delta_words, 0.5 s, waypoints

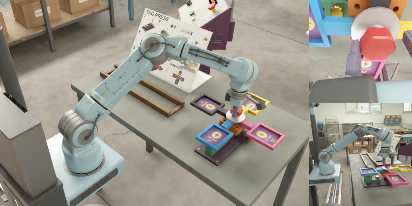R 305 816 968, 1 100 0, 47 0 88, 58. Base. Camera 952, 0 62 79, 100 0 0

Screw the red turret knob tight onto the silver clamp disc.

R left 6 up 66 near 9 ccw 1 tipright 1 B500500500
